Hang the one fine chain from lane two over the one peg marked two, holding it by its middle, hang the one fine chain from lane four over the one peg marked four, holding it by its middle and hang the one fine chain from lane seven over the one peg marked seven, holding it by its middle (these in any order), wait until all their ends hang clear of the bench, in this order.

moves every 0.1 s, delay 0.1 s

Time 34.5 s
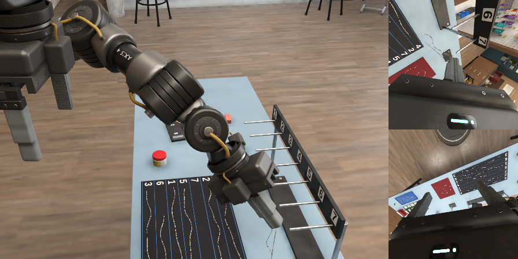C533 R452568354500600500504500600110e403505311 L535626366559576474570436470000e451561427

hold
hold
L504501500
L510501501
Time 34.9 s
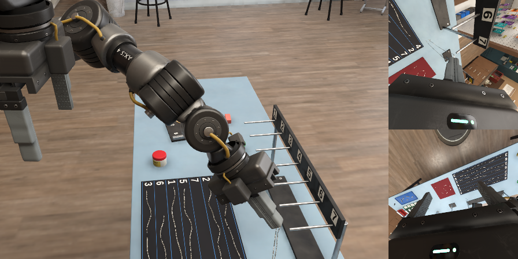C533 R452568354500600500504500600110e403505311 L536626366559576474570436470000e451561427

L515502501
L519502502
L521501502
L521500503
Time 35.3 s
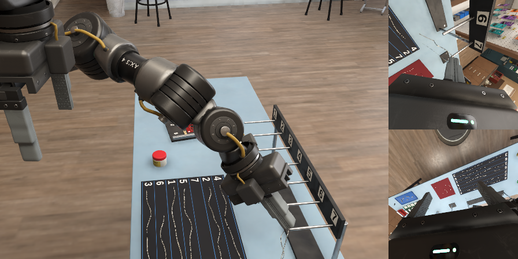C533 R452568354500600500504500600110e403505311 L542627367559577474570436470000e451565422

L517500503
L513499502500500500510
L507498500500500500509
hold
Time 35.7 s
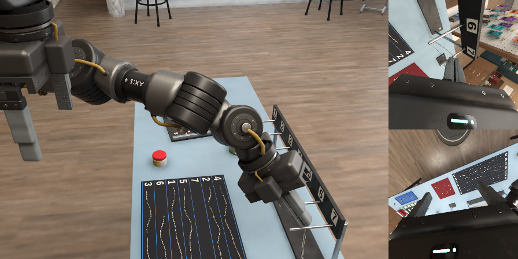C533 R452568354500600500504500600110e403505311 L549627368558577474571436470008e449574412

hold
L500500501
hold
hold
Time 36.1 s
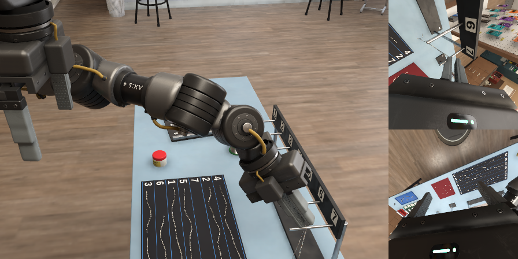C533 R452568354500600500504500600110e403505311 L549627368559577474571436470008e449575410

hold
hold
hold
hold
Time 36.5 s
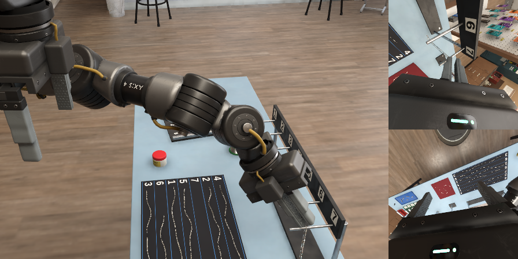C533 R452568354500600500504500600110e403505311 L549627368559577474571436470008e449575411

L491499501500498501500
L480497502500496503500
L467494508500493507500
L458497517501491510505e502466537
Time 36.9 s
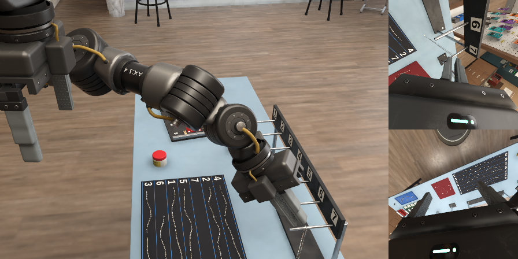C533 R452568354500600500504500600110e403505311 L544626368558578476573438473008e450570416

L457504529501489512500e502472539
L462513538501487513500
L469522543500486515500
L476528544500486515500
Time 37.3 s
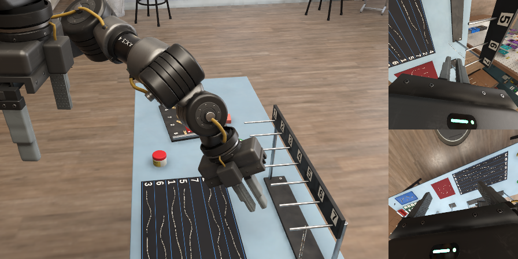C533 R452568354500600500504500600110e403505311 L527628380548587486586451486013e451559432

L480533544501486516500
L483535541501485516500
L485537539501485515500
L486539538500485515500
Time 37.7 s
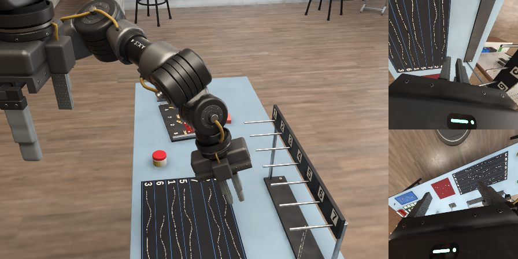C533 R452568354500600500504500600110e403505311 L520642398530595494595470504013e453563441

L488542536500486514500
L489545534501486514500
L491547529501488513500
L493546522501490511500
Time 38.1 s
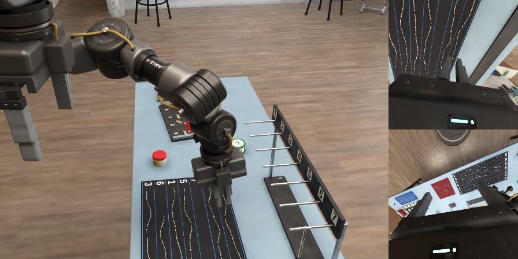C533 R452568354500600500504500600110e403505311 L515660413511599499597490524013e456574444

L496540515500492508500e501529484
L497533508500494505500e499525485
L499523504
L499516502
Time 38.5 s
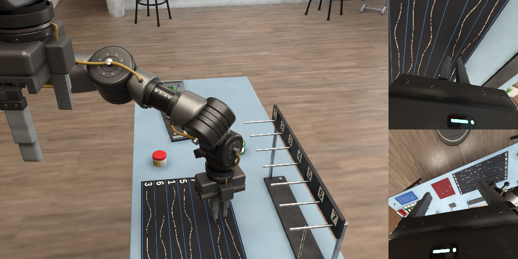C533 R452568354500600500504500600110e403504311 L513675418500600500594500534013e456587438

L500508501500500500500
hold
hold
hold
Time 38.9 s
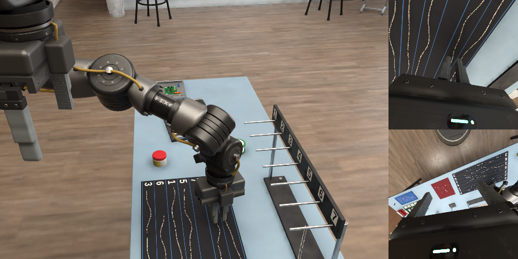C533 R452568354500600500504500600110e403505311 L513678419500600500594500534013e456591436

L499507500
L498514500
L498516500
L499511500
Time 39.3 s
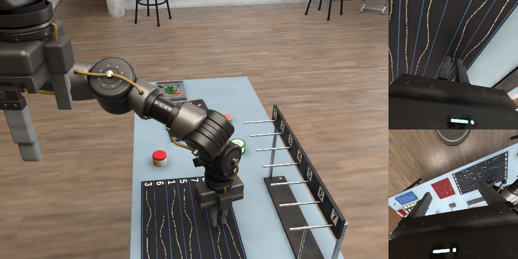C533 R452568354500600500504500600110e403505311 L513682419500600500594500534013e456593436

L499506500
hold
L500503500
hold
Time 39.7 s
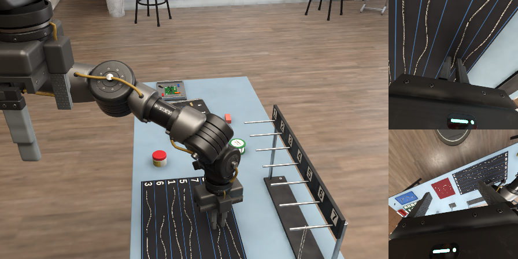C533 R452568354500600500504500600110e403505311 L513684419500600500594500534013e456595436

hold
L500503500500500500487
hold
hold
hold
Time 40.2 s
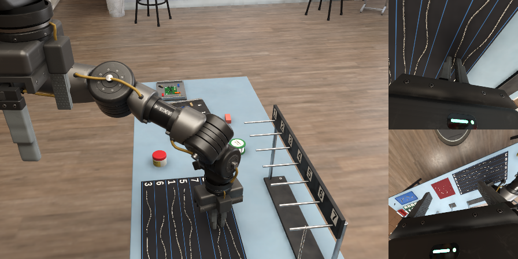C533 R452568354500600500504500600110e403505311 L513684418500600500594500534003e456595435

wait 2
L501498500
L501490500
L501477501500501499500
L500466501501501498500
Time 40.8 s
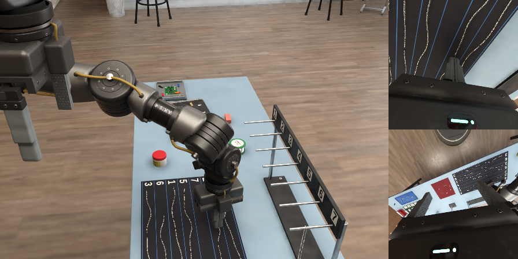C533 R452568354500600500504500600110e403505311 L513682418500600500594500534000e456594436

L499458500501503496500
L499454500502504494500
L501453502502505492500
L501457502502506492500
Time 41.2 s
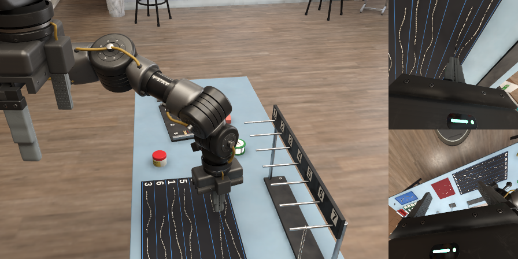C533 R452568354500600500504500600110e403505311 L513666419506600501595494530000e456581445

L501463502501506492500e495469520
L500467502501505493500
L501465503502505493500
L501462505502505492500
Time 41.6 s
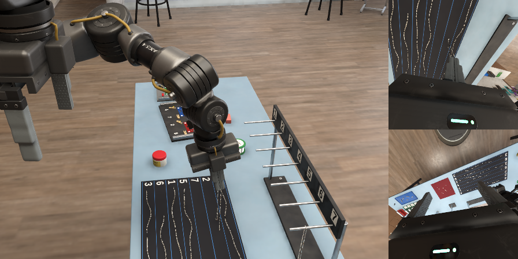C533 R452568354500600500504500600110e403505311 L513650419518598503596482522000e454568454

L503459509502505491500
L505456514502506492500e487467517
L508461522502505494500e486468515
L511473528501503496500e489479516
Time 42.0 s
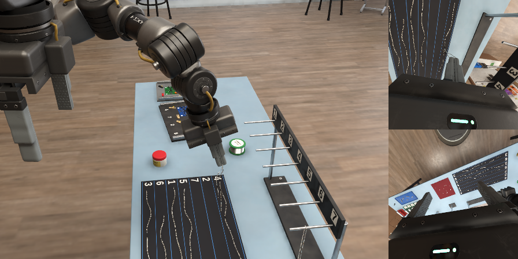C533 R452568354500600500504500600110e403504311 L515633423530595504594470514000e450556461

L515487530500501497500
L517497528500501499500
L517502524
L515504518
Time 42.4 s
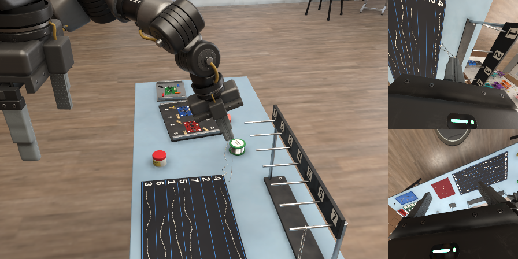C533 R452568354500600500504500600110e403504311 L520626435534594504593466511000e447551467

L511503511
L509502507
L506502503
hold
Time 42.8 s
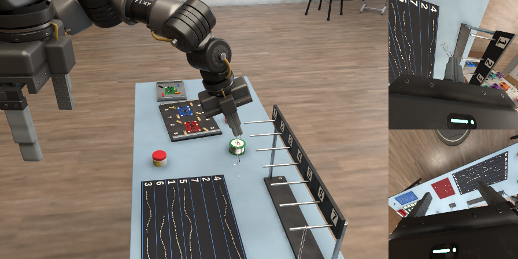C533 R452568354500600500504500600110e403504311 L526627440534594504593466511000e448554466

hold
hold
L500499500
hold
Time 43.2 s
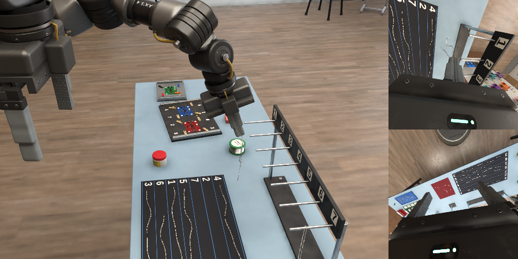C533 R452568354500600500504500600110e403504311 L526628441534594504593466511000e449554466

hold
hold
hold
hold
